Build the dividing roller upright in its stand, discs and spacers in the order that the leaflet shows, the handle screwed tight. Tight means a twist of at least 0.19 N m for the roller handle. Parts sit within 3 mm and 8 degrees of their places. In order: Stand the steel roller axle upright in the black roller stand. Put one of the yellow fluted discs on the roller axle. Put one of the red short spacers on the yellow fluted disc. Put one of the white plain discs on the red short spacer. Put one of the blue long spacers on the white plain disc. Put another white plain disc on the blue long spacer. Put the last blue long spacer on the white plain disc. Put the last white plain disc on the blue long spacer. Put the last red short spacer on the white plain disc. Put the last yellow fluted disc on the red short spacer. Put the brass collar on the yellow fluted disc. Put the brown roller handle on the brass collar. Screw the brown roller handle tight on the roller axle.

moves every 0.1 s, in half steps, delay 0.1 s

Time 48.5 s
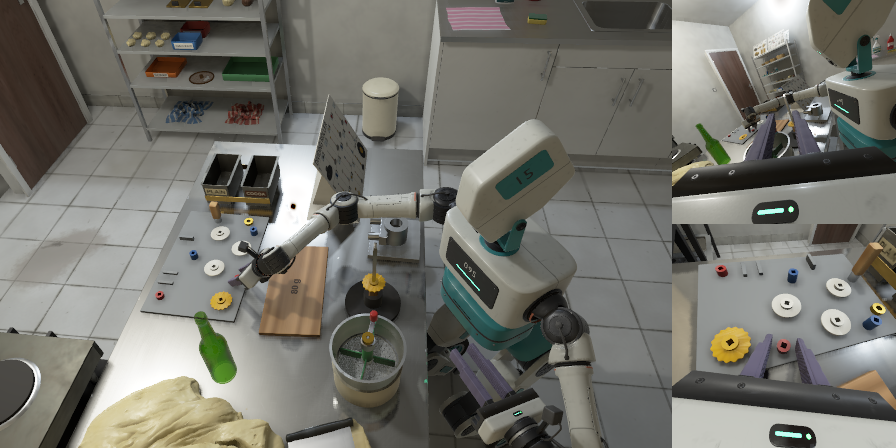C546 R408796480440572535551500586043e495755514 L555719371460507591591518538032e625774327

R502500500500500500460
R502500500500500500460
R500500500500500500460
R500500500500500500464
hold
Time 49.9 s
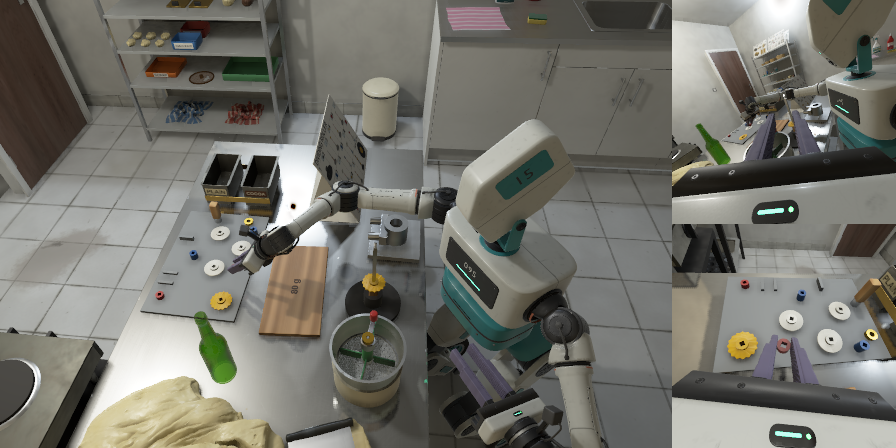C546 R408779478434572521531500595024e496749523 L555719371460507591591518538032e625774327

R517414492500464500500
R521420493500462500500
R527424491500462500500
R533430492500462500500
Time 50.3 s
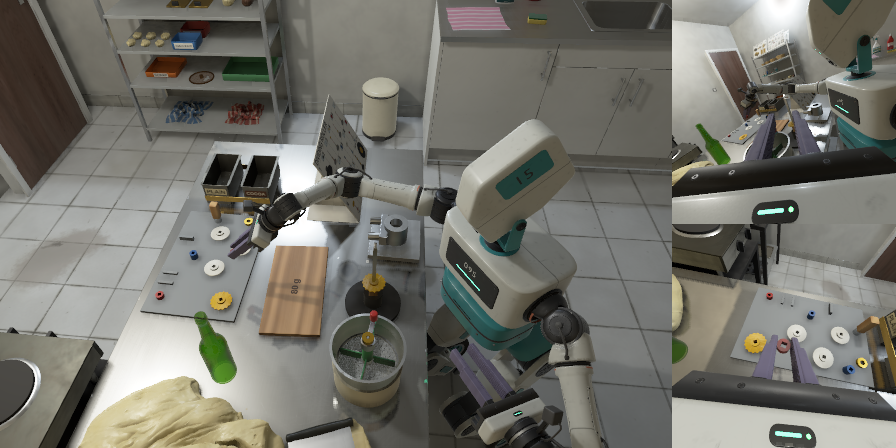C546 R412760477430572502502500600024e499743531 L555719371460507591591518538032e625774327

R537436491500462498500
R541440491500462498500
R546444490500462500500
R552452491500462500500
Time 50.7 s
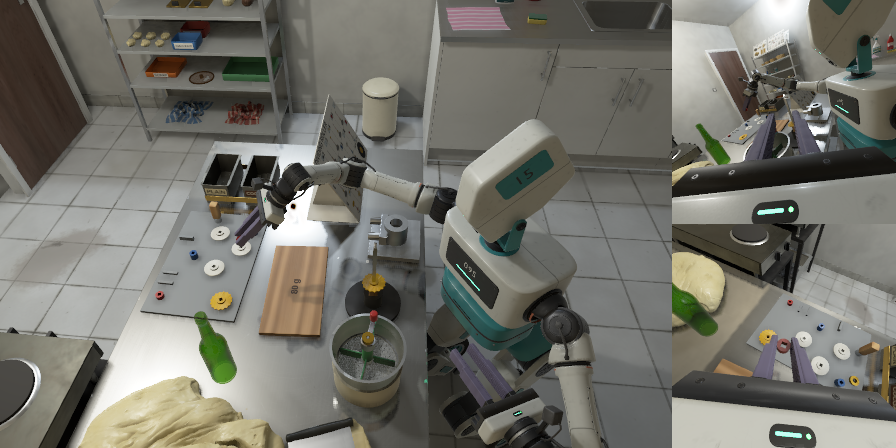C546 R420745475433572482473500596024e502739538 L555719371460507591591518538032e625774327

R558458491500462500500
R566466492500462498500
R569472493500462498500
R576476492500462498500
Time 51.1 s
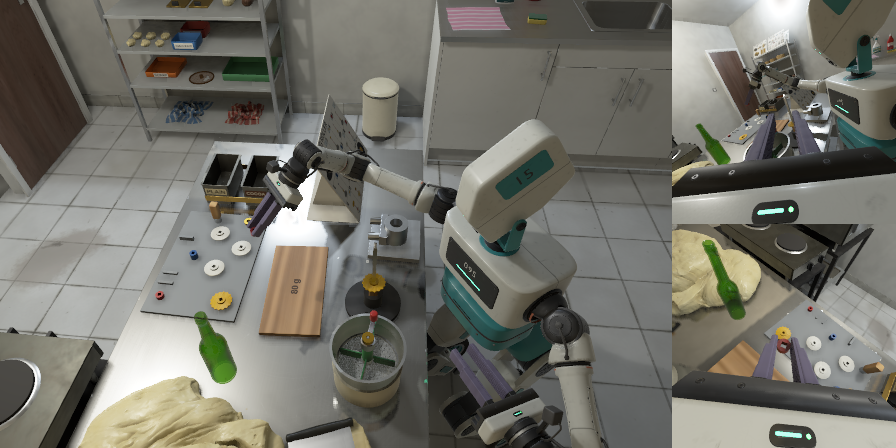C546 R433736473441572463447499585024e505737544 L555719371460507591591518538032e625774327

R582482490500462498500
R584486491498462500500
R586490491500462498500
R586490491500462498500
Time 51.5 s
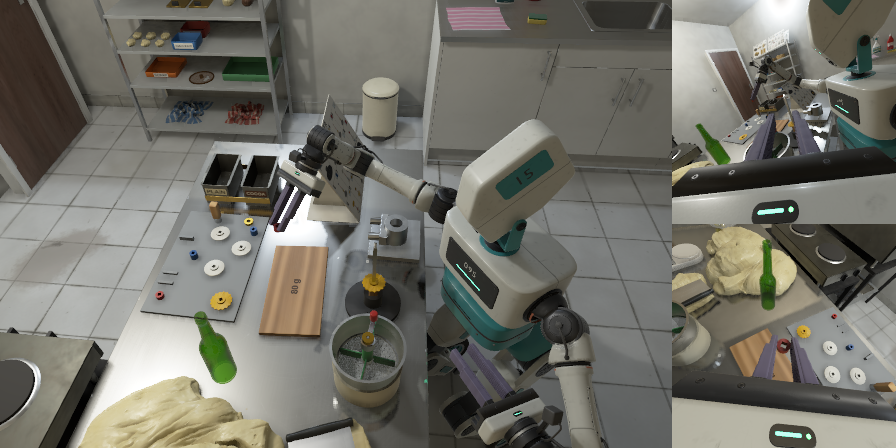C546 R451731472453571448425499566024e508738550 L555719371460507591591518538032e625774327

R586490489500462498500e516498520
R586492489500462498500
R586492487500462498500
R585494485500460498500
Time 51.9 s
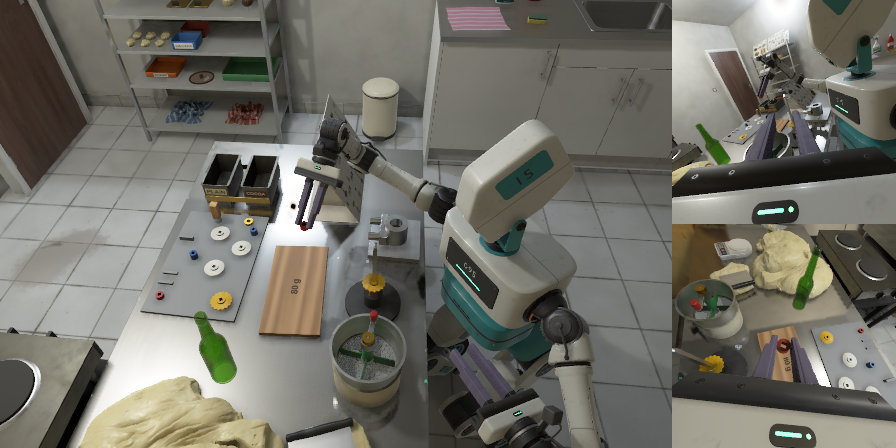C546 R470729470470572437409499542024e511739555 L555719371460507591591518538032e625774327

R585492485500460498500
R585492485500462498500
R583492482500462498500
R583494482500462498500
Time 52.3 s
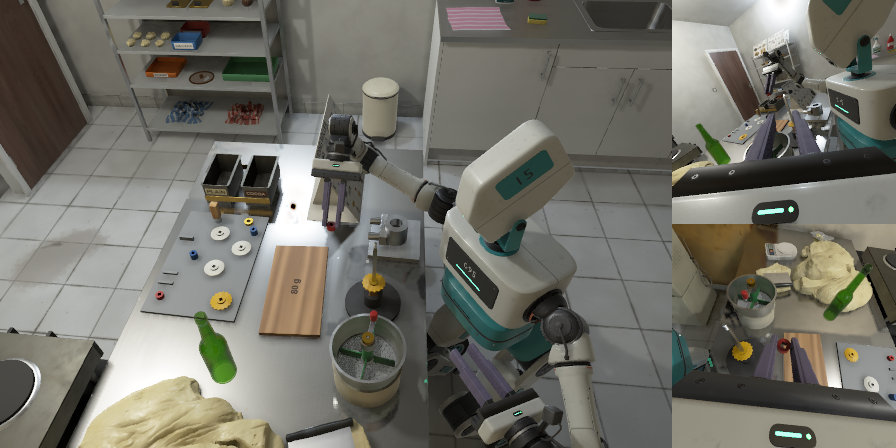C546 R489727467490572431401499514024e512739555 L555719371460507591591518538032e625774327

R581494482500462500500
R577494480500464500500
R569494481500466498500
R548496486500476498500
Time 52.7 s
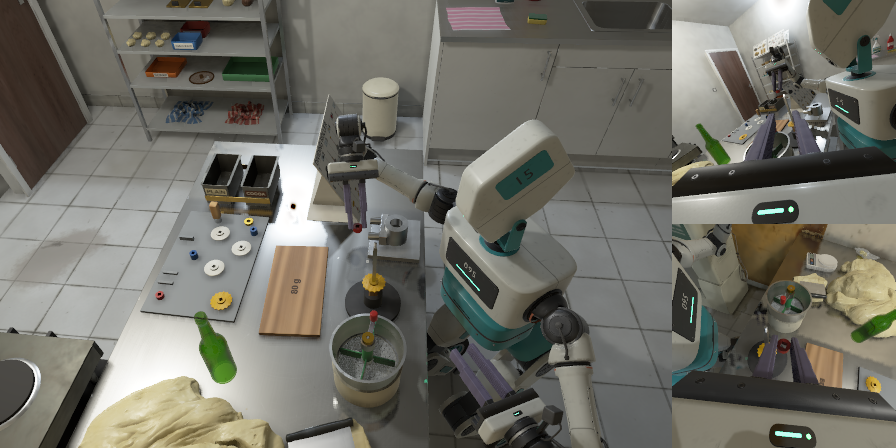C546 R506726463509572431401499486024e509739552 L555719371460507591591518538032e625774327

R527498493500486498500
R513500496500492500500
R504500497
R502500498
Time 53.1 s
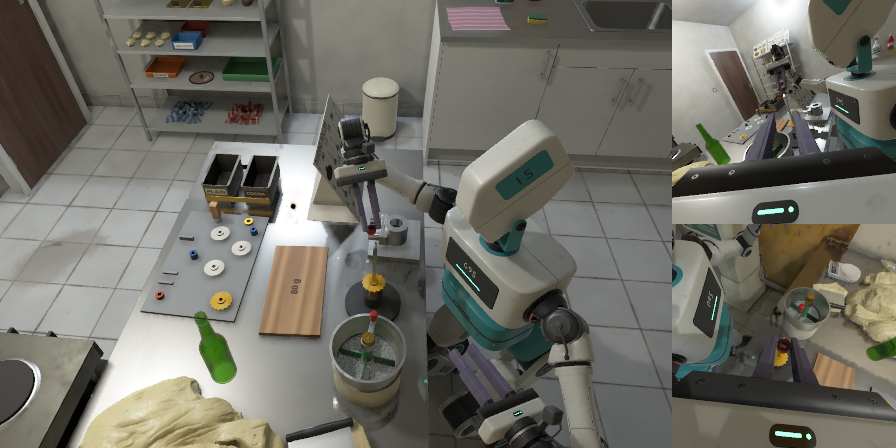C546 R514725461519572433404500473024e508738549 L555719371460507591591518538032e625774327

hold
hold
hold
hold
R503500490
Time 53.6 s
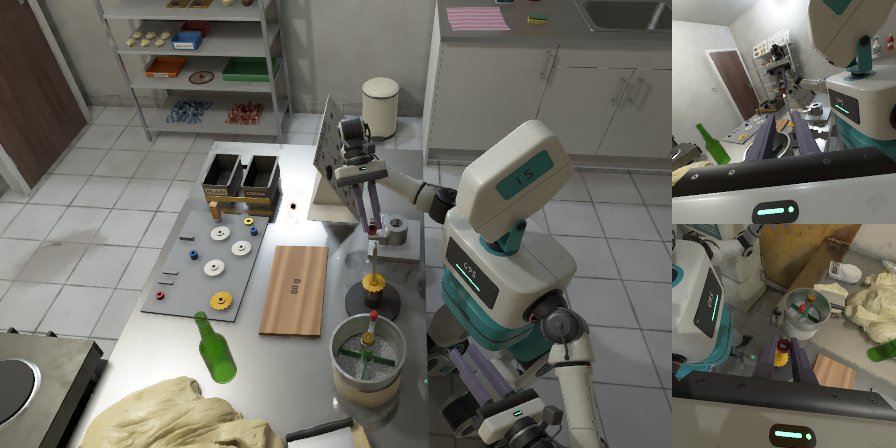C546 R514725461519572433404500473024e507738549 L555719371460507591591518538032e625774327

R507500481
R508500471
R508502467
R505508476
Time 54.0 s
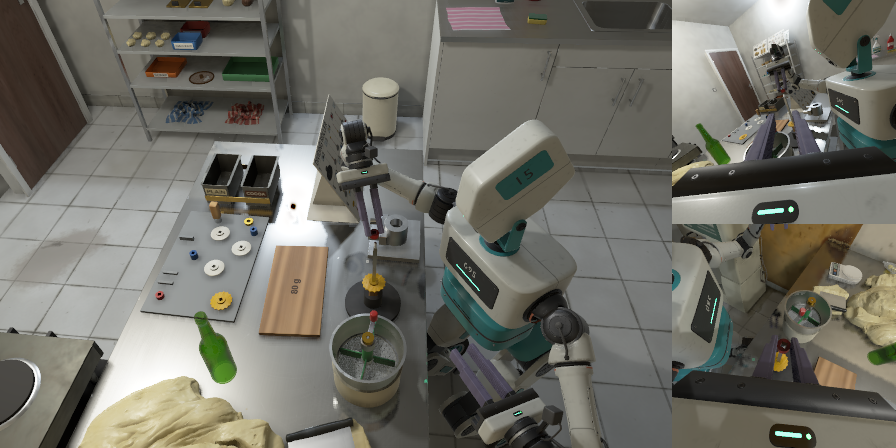C546 R516725457519572433404500473024e506737547 L555719371460507591591518538032e625774327

R503512490
R500514498
R500514500
R500514500500500498500
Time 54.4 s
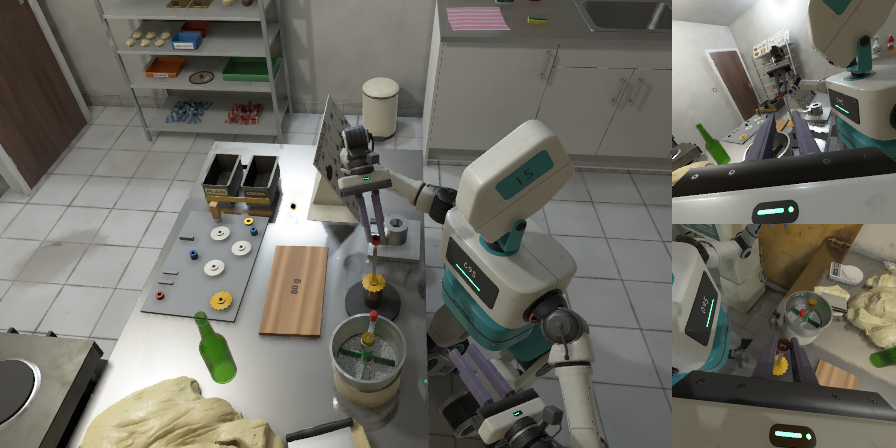C546 R516728454519572433404500473024e506738546 L555719371460507591591518538032e625774327

R500512500
R500508500
hold
hold
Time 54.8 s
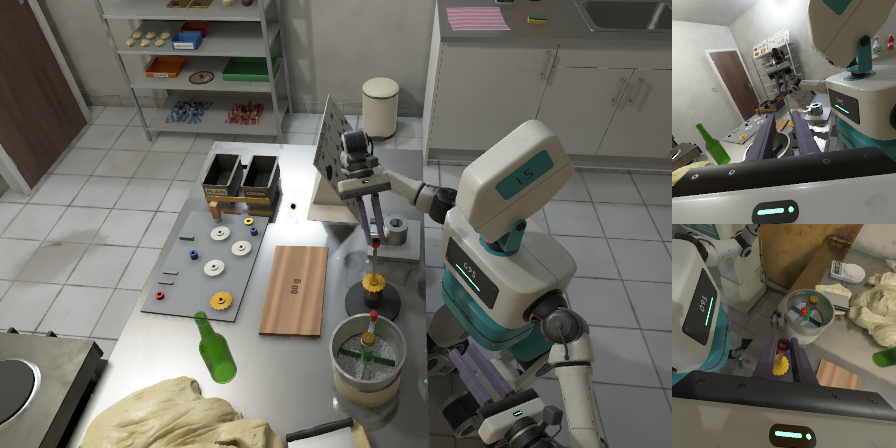C546 R516730454519572433404501473024e506740547 L555719371460507591591518538032e625774327

R500514500
R500532500e511512522
R500558500
R500582500
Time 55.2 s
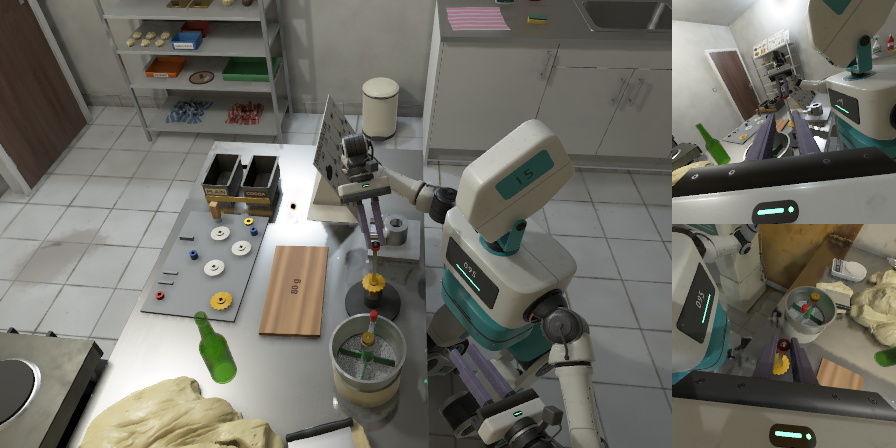C546 R516735454519572433404501473024e507741549 L555719371460507591591518538032e625774327

R500600500
R500604502
R500600502
R500590500
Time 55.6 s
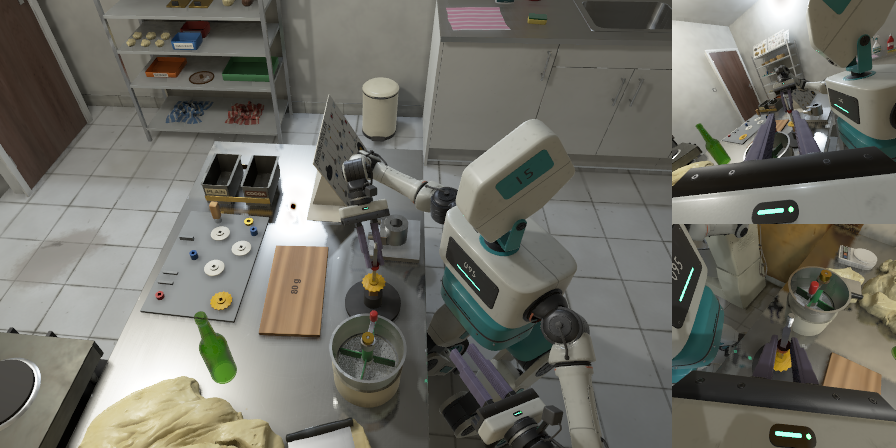C546 R516756454519572433404501473024e514749559 L555719371460507591591518538032e625774327

R500566500
R500542502500500500513
R500520502
R500506500
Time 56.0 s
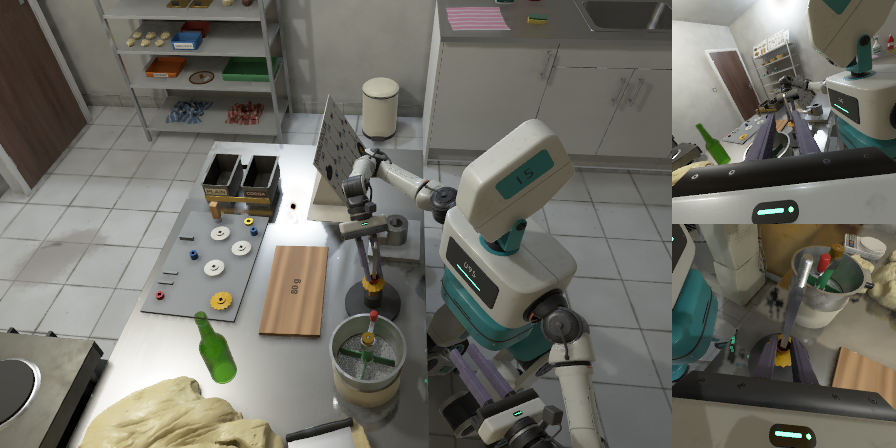C546 R516769454519571433404501473024e520752566 L555719371460507591591518538032e625774327

hold
hold
hold
hold
hold
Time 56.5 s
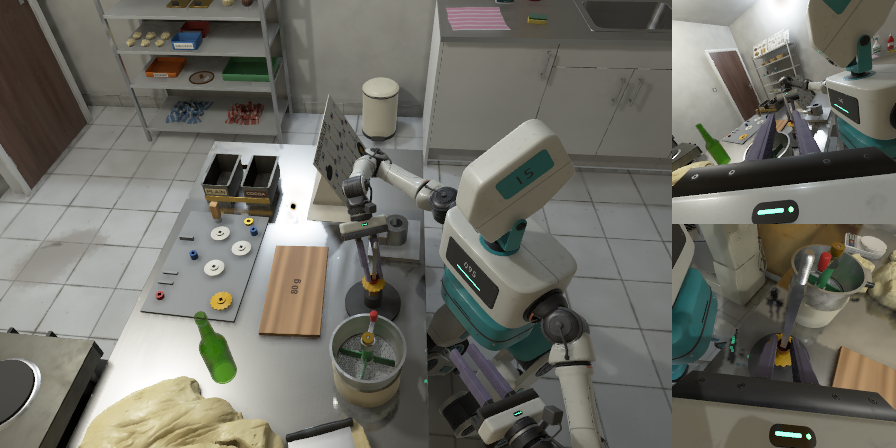C546 R516769454519572433404501473025e520752566 L555719371460507591591518538032e625774327

hold
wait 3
R496498514
R490498531
R479494554500504500500
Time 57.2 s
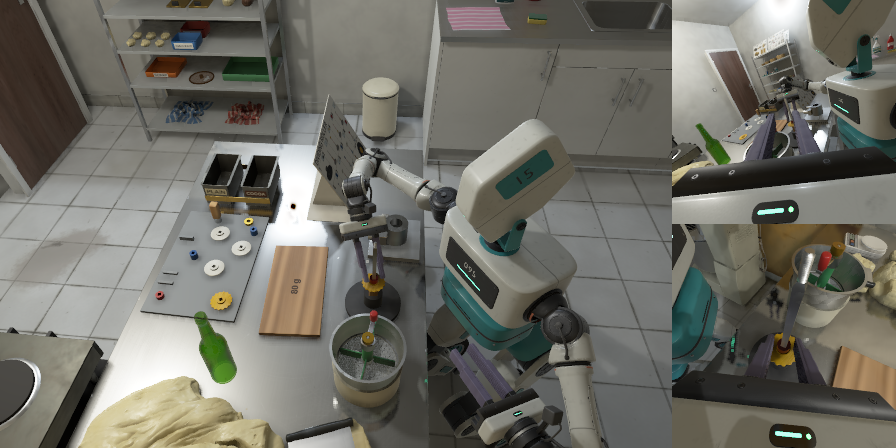C546 R516769455519572433404501473037e521752567 L555719371460507591591518538032e625774327

R465490572502508500500
R447484580502514498500
R434480576502522496540
R419474562502528496540
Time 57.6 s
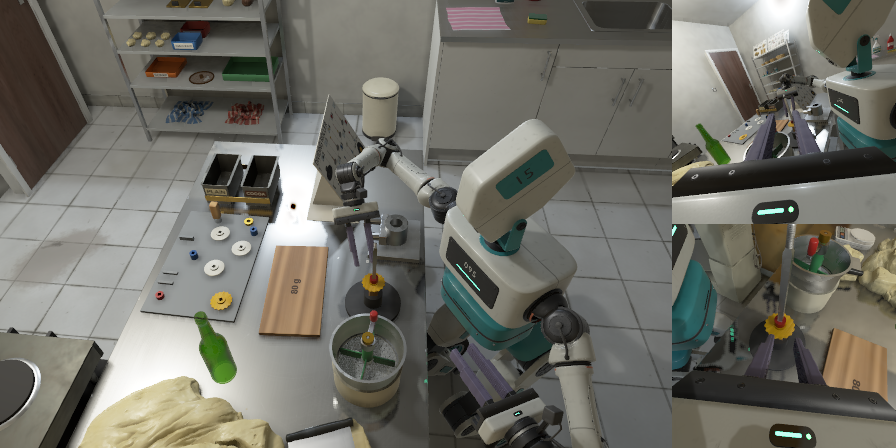C546 R508767470515572432402501479037e532748575 L555719371460507591591518538032e625774327

R413472549502534496540
R411472533502536496537
R413470519504536497500
R414470507504538497500
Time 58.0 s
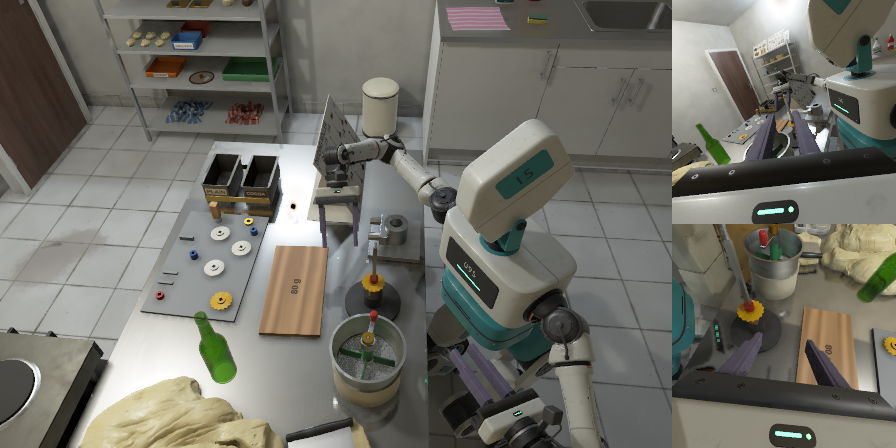C546 R490761481501573431400505503086e534747576 L555719371460507591591518538032e625774327

R417472499504538497500
R420472496502538498500e452504466
R420472492502538498500e453496462 Le502500500
R423474490502538496500e449496455
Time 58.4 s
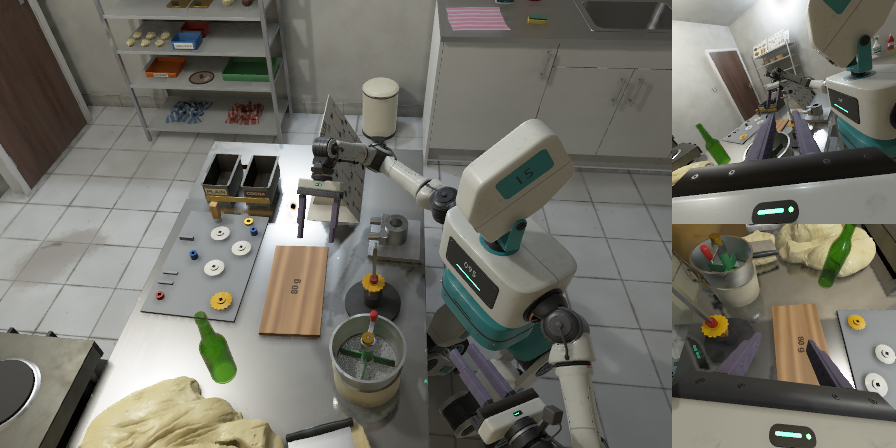C546 R471755481485575435405507531085e523750568 L555719371460507591591518538032e625773327

R423474486502538496500e450492451 Le500500498
R425476486502538496500
R429478489504538499500
R431484491504538499500
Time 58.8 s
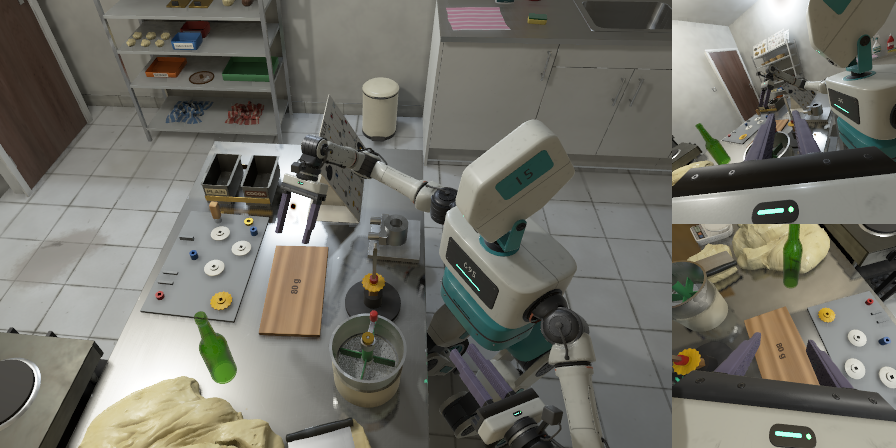C546 R455749478471577443418510556085e513748558 L555719371460507591591518538032e625773327

R434488496502538496500
R440494498502536496500
R443498503502536498500
R445502507502538498500
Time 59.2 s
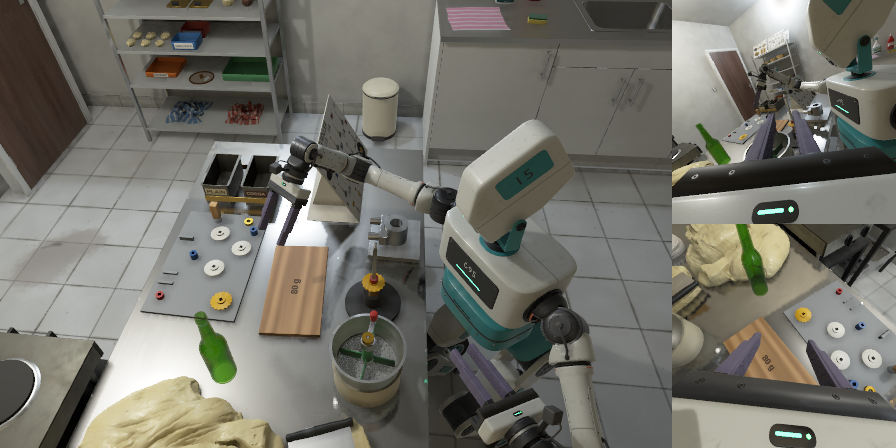C546 R441747477459580455437511577085e506744548 L555719371460507591591518538032e625773327

R448508509502538496500
R452512510504536497500
R456516514504536499500
R459520519502538498500
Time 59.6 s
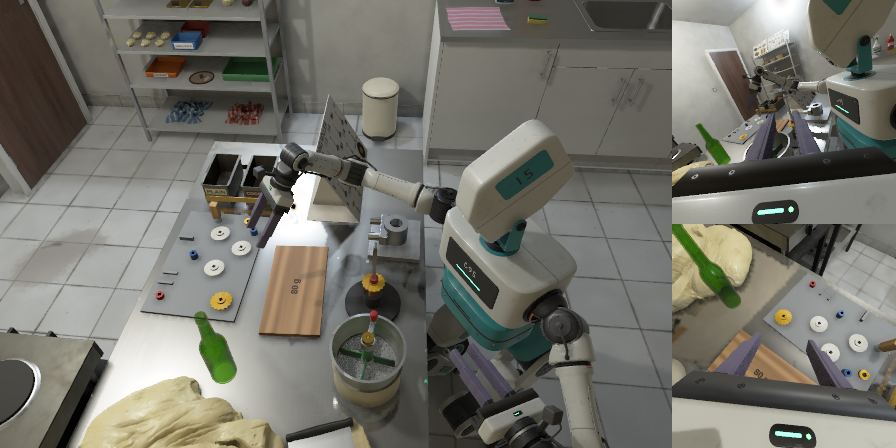C546 R429748479451582470461510592085e502741540 L555719371460507591591518538032e625773327

R461524521502538496500
R465530524502536496500
R468532526502536496500
R470536528504536497500
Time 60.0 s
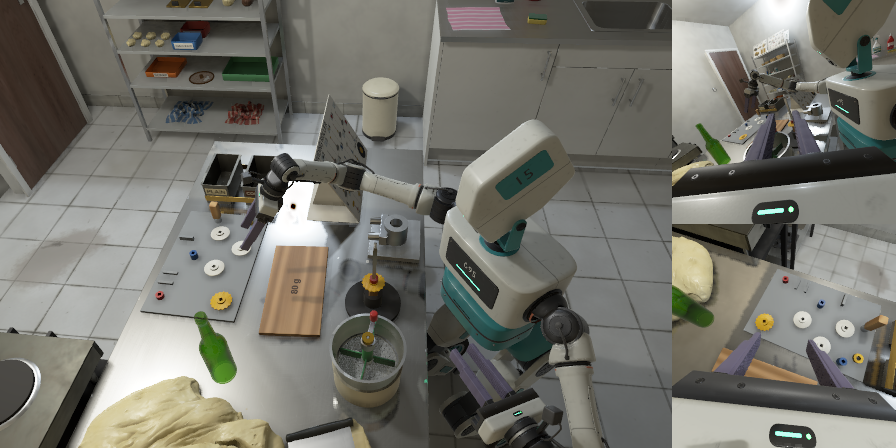C546 R420754483447584486488509599085e500741535 L555719371460507591591518538032e625773327

R472540529504536497500
R476544533502536496500
R479548536502536496500
R483552538502538496500
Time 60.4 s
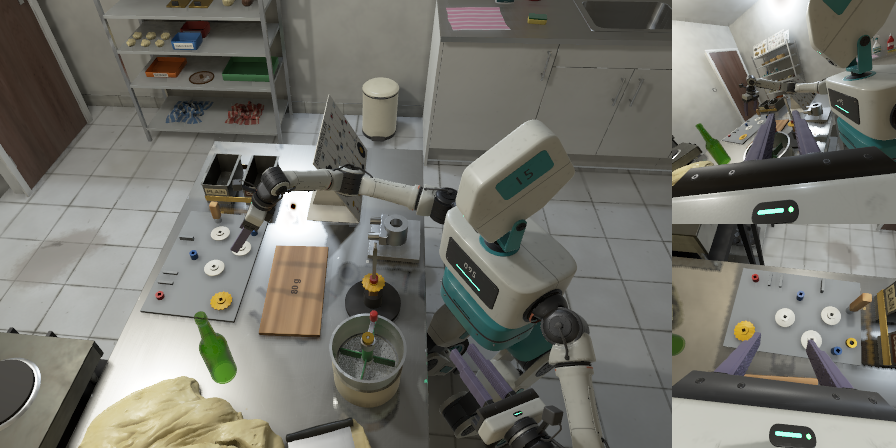C546 R414762490448586503516506598085e499742530 L555719371460507591591518538032e625773327

R485554538502538496500
R489558541504536497500
R490560545504536497500
R492560543502534496500
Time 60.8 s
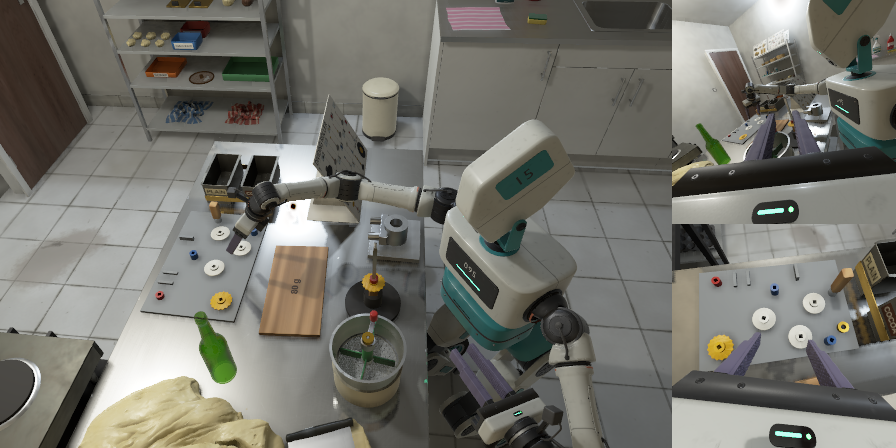C546 R411774498454587519544503590085e497745527 L555719371460507591591518538032e625773327

R495556538502530496500
R496540528502520498500
R500524516502512500500
R501512508500506500500
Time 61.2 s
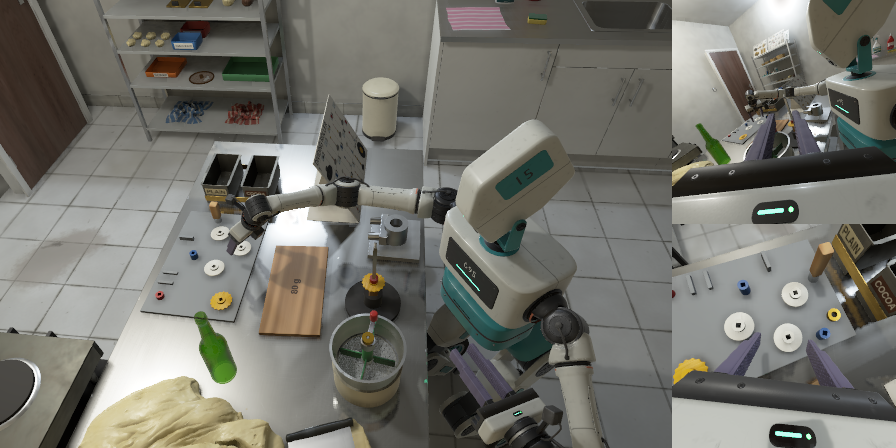C546 R409786507462588530562500578085e497748524 L555719371460507591591518538032e625773327

R499506504
R500502502500502500500
hold
hold
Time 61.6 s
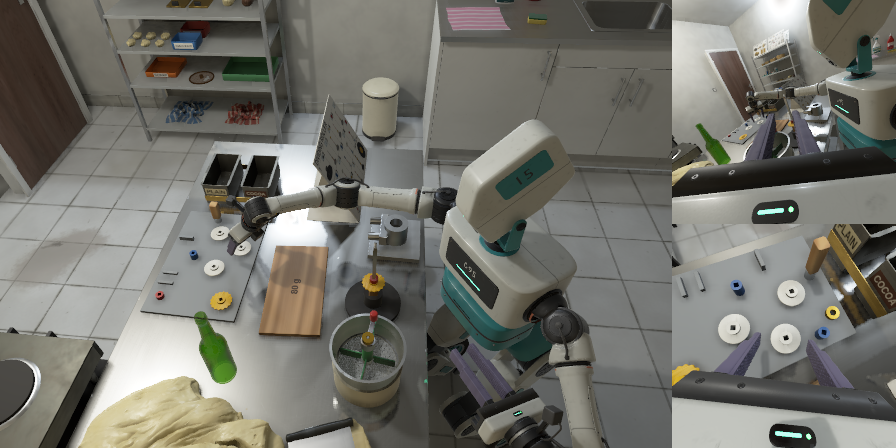C546 R409788508463587531565500576085e497749524 L555719371460507591591518538032e625773327

R498506504
R493516509
R488532517
R485540520500502500500
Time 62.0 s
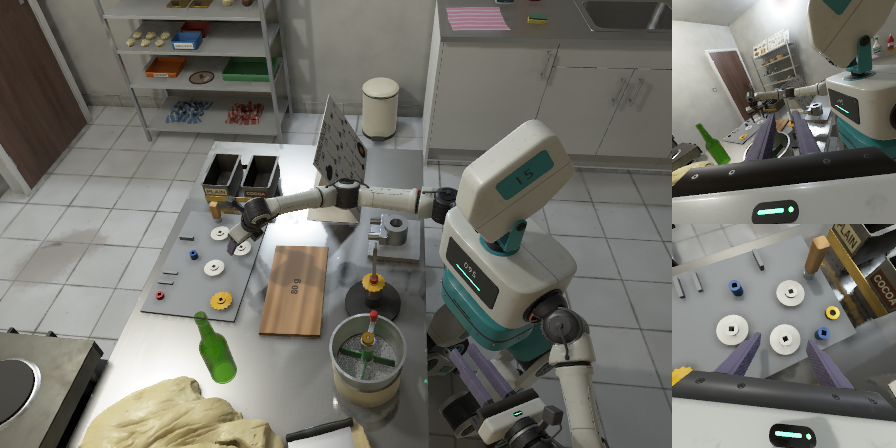C546 R409789509463587531565500576085e497749524 L555719371460507591591518538032e625773327

R488534517
R491520509
R495510505
hold
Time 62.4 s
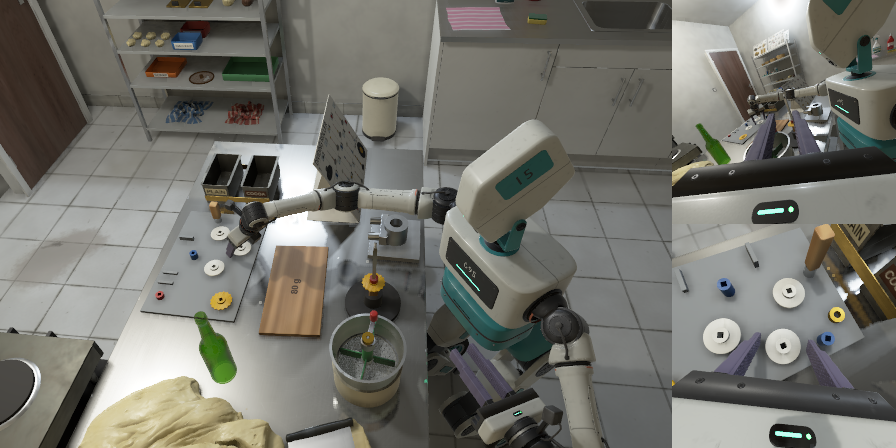C546 R406796512463587532566500575085e497752524 L555719371460507591591518538032e625773327

hold
R500500500500500500460
R500500500500500500460
R500500498500500500460
hold
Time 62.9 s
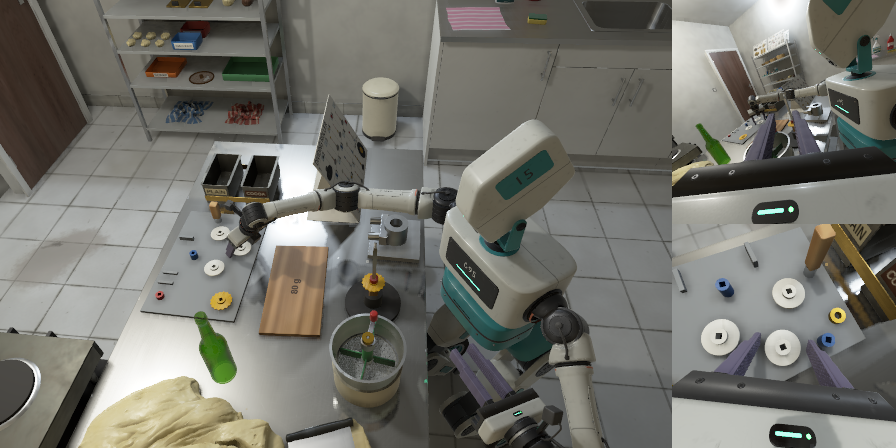C546 R406797513463587532566500575085e497752524 L555719371460507591591518538032e625773327

R500500500500500500460
R500500500500500500490
R500498500500500500490
R502486498500500500490
R506470497500496500500
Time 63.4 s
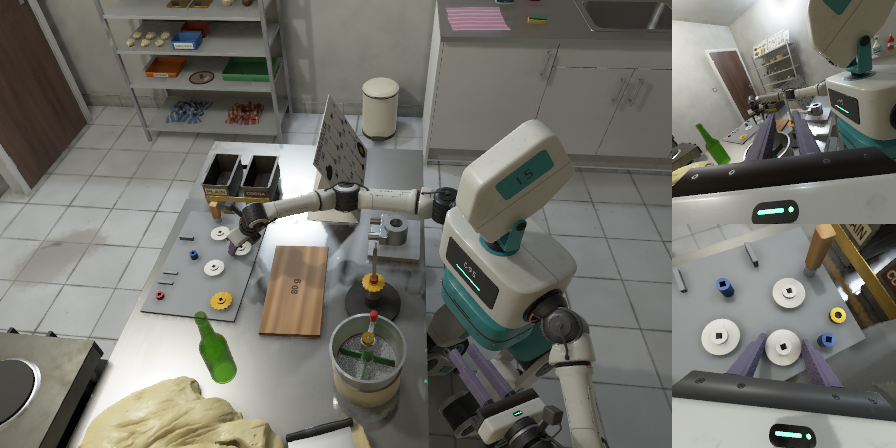C546 R406797513463587532566500575066e497752524 L555719371460507591591518538032e625773327

R520448486500486500500
R535432478500474500500
R546424474500468500500
R552424468500464498500
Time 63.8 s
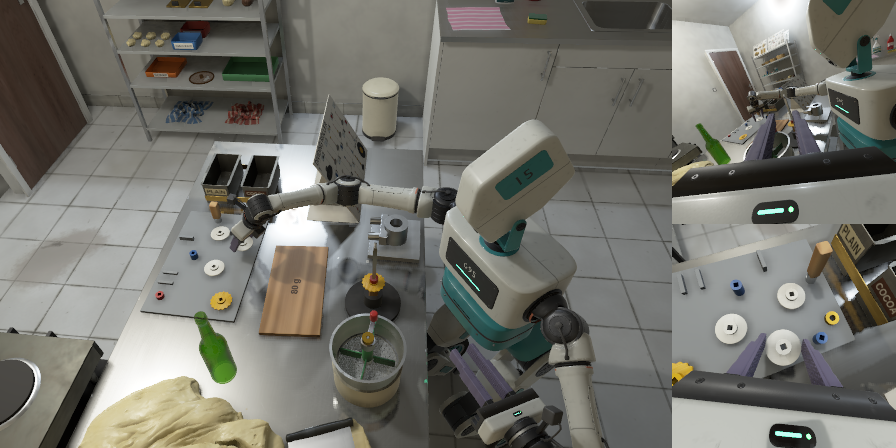C546 R410786510460587528557500582066e498749529 L555719371460507591591518538032e625773327

R555424467500464498500
R555426467500464498500
R555430467500462498500
R555432465500462498500
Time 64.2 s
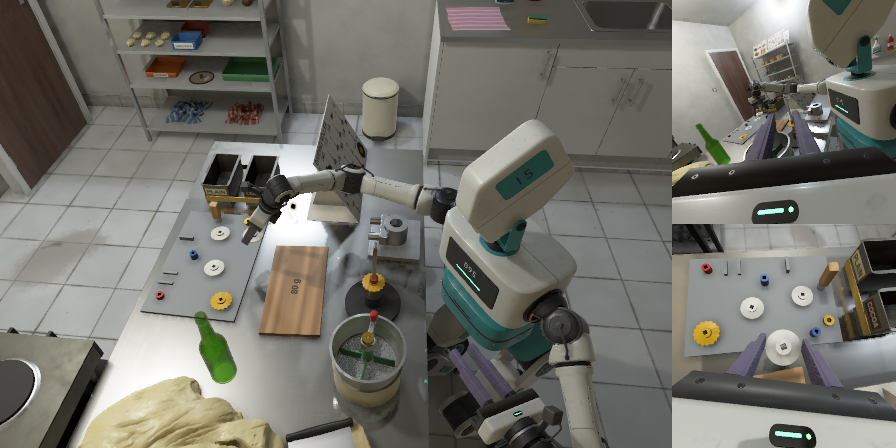C546 R422770503453587516533500594066e501745538 L555719371460507591591518538032e625773327

R557432465498462498500
R559434465498462498500e515464522
R563436466500464498500e519452523
R569440465500464498500e520456521
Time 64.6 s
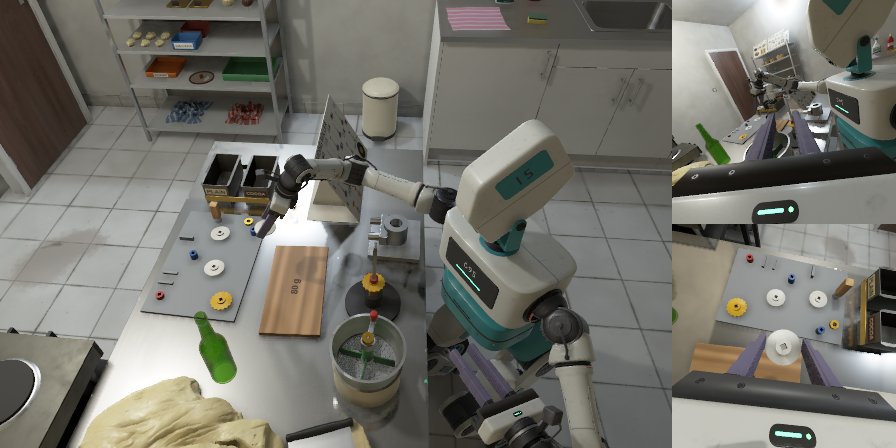C546 R434755496451587502505500600066e504740543 L555719371460507591591518538032e625773327

R573446463500462498500e523460523
R578450462500462500500e523460521
R584454460498462498500e523466521
R588458461498462498500e518470514
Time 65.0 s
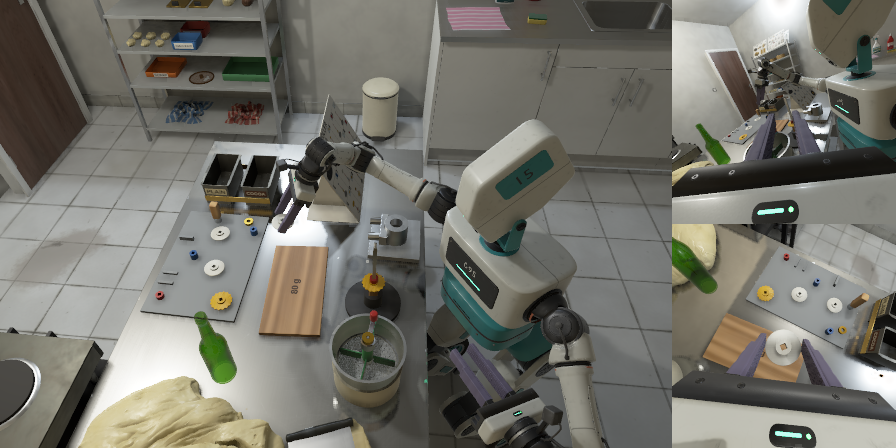C546 R450743488452587489477499597066e508731548 L555719371460507591591518538032e625773327

R592460461500462498500e519472512
R596464462500462498500e517472508
R598468460500464498500e519472509
R600472460500464498500e515476506
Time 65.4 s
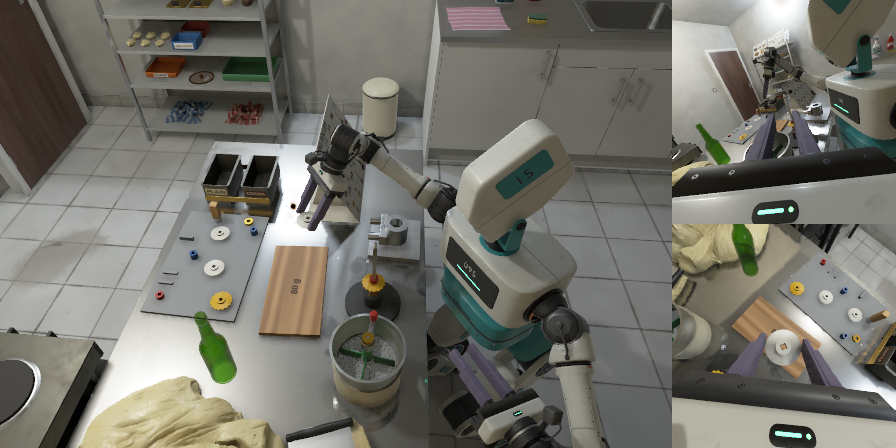C546 R470734480457587476451499587066e513724551 L555719371460507591591518538032e625773327

R604476461498464498500e510480499
R604480463498466498500
R604482463500466498500
R606484463500466498500
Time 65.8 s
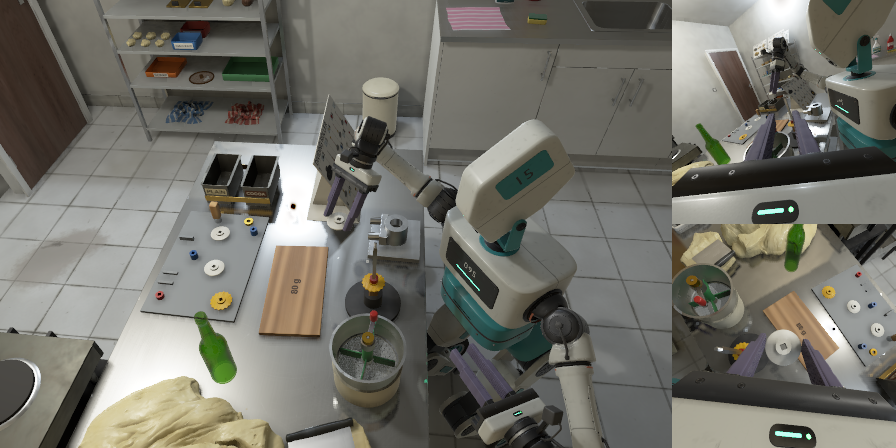C546 R493729472465587466430500571066e515720551 L555719371460507591591518538032e625773327

R601488467500470498500
R590492471500474498500
R563494478498480498500
R538496485498488498500
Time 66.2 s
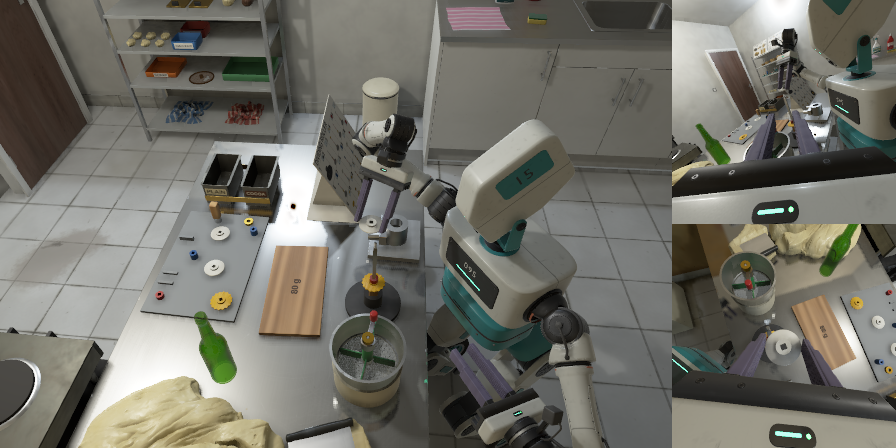C546 R514726466473587460416499554066e515715548 L555719371460507591591518538032e625773327

R519498492
R509500495500498500500
R502500498500498500500
hold
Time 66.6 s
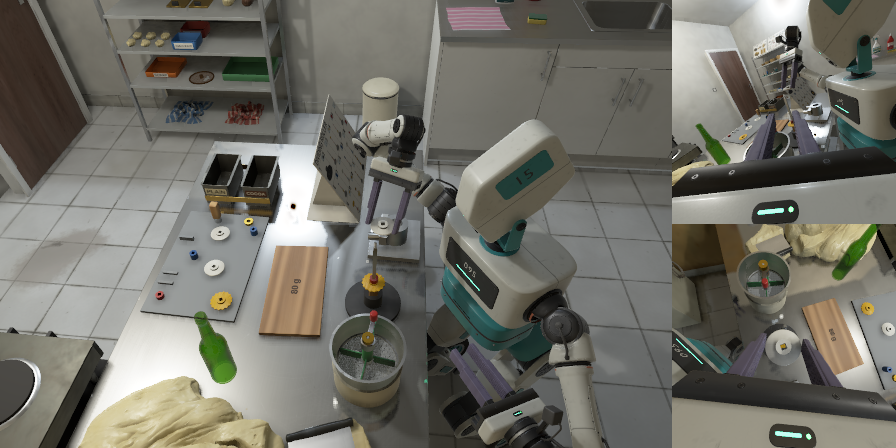C546 R520726464476587458413500549066e515714547 L555719371460507591591518538032e625773327

R500500500
hold
hold
R493500489
R485500476
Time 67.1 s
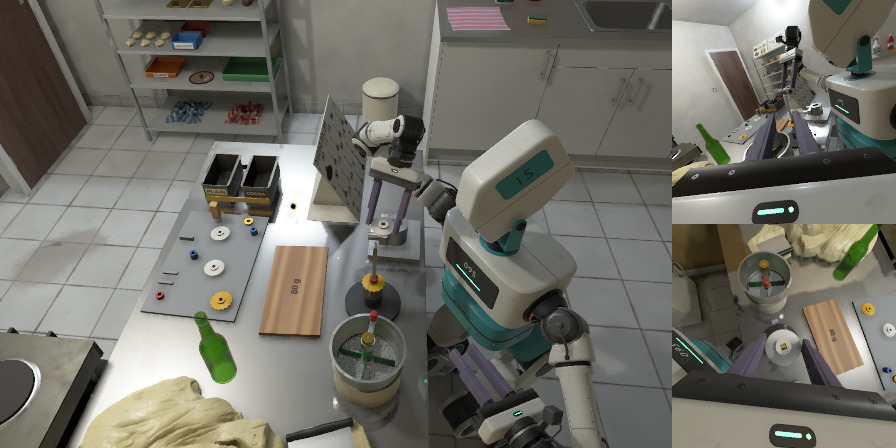C546 R520726464476587458413500549066e515714547 L555719371460507591591518538032e625773327

R477500461e491488477
R474502454
R480506465
R490512483498502502500
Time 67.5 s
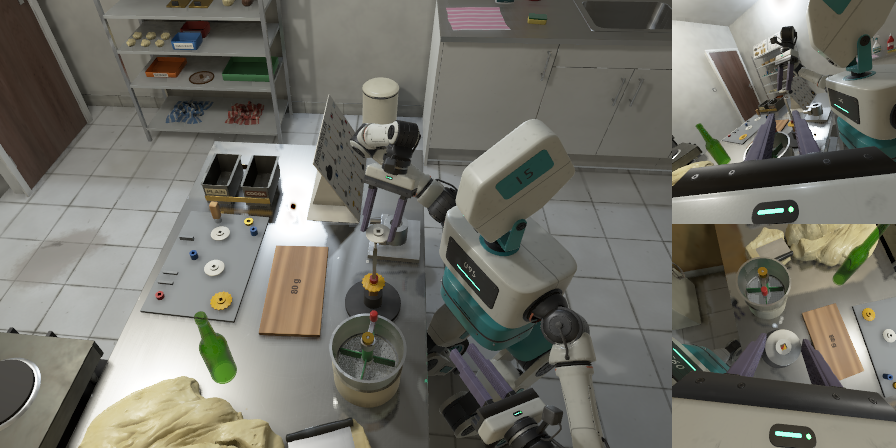C546 R516726456477588458413500549066e513712542 L555719371460507591591518538032e626773327

R497514494
R498516500
R498516500
R500514500
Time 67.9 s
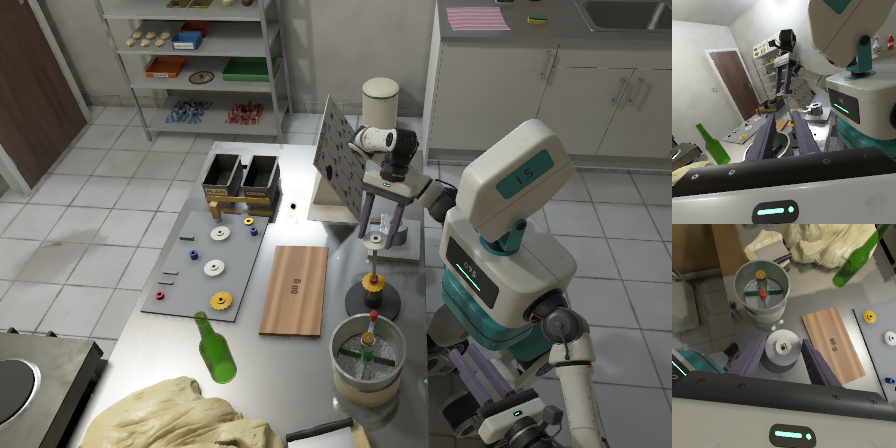C546 R514729454475587458413500550066e512713541 L555719371460507591591518538032e626773327

hold
hold
hold
R500512500
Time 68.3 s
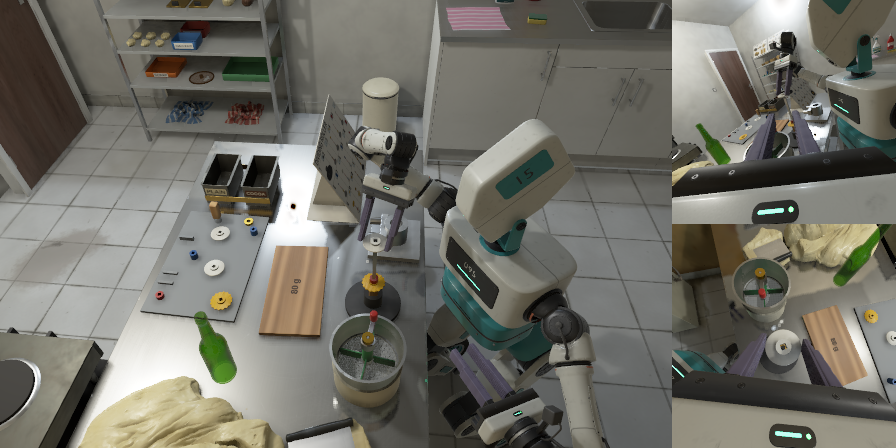C546 R514731454476587457413500550066e512714542 L555719371460507591591518538032e626773327

R500530500
R500554500
R500574500500500498500
R500590500
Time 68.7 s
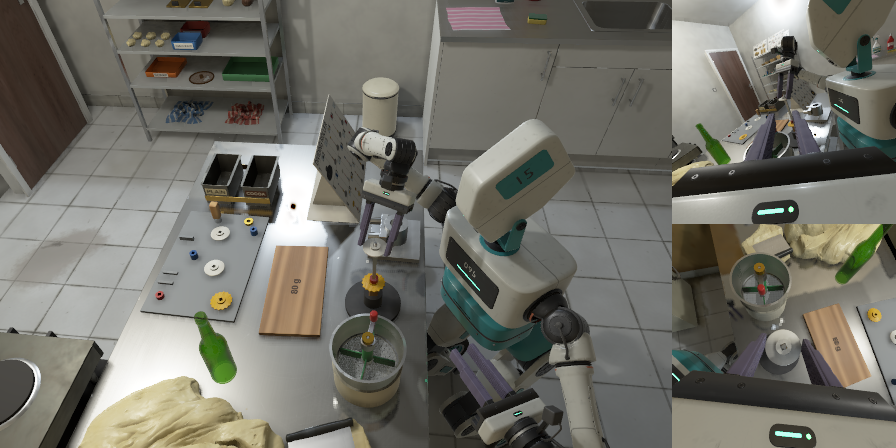C546 R514737454475587458413500550066e512717544 L555719371460507591591518538032e626773327

R500596500e502540531
R500592500
R502582502
R500560500
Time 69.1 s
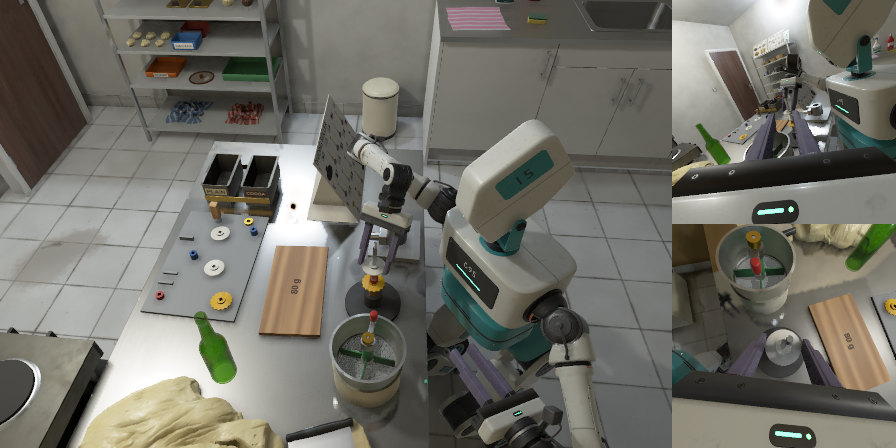C546 R514758454476587458413500550066e511726549 L555719371460507591591518538032e625773327

R500538500500500500513
R500516500
R500504500
hold
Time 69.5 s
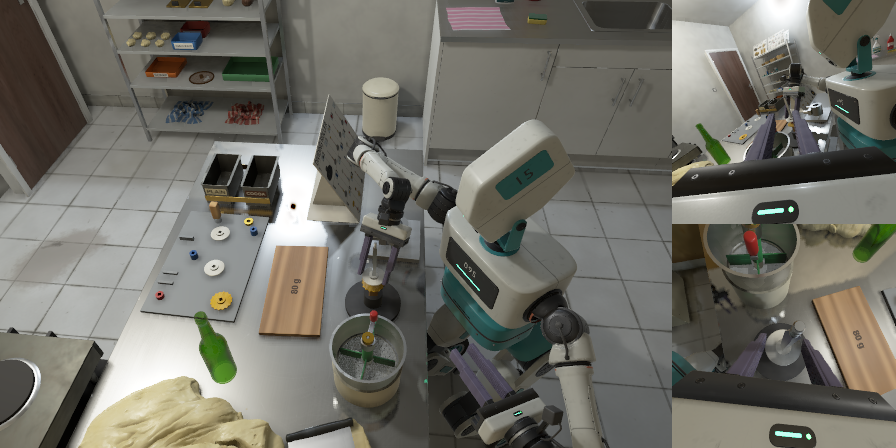C546 R514767454476587458413500550066e511730551 L555719371460507591591518538032e625773327

hold
hold
R505488509
R509476521500502500500
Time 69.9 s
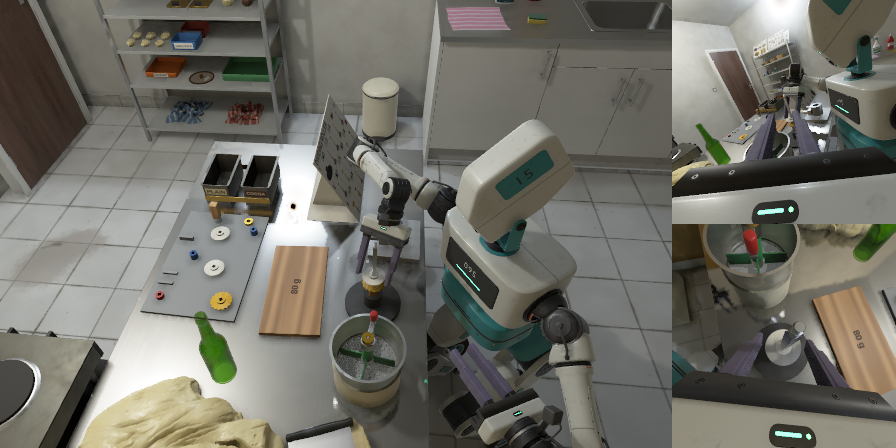C546 R515767454476587458413500550079e511730551 L555719371460507591591518538032e625773327

R507456539500506502500
R501440559500512502500
R479436570500522502500
R454444575501530504464
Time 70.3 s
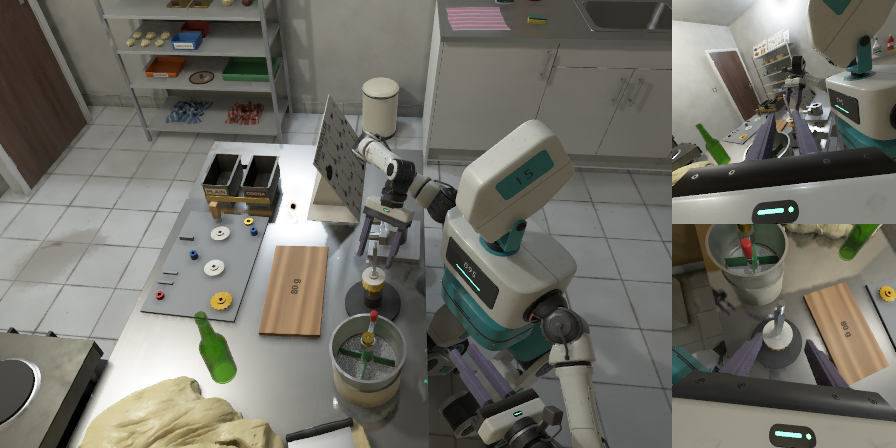C546 R515756464472587459417499555079e515729557 L555719371460507591591518538032e625773327

R433460568501534504500
R418474560501538506500e514504516
R407486552501540506500e509502509
R403494546501538506500
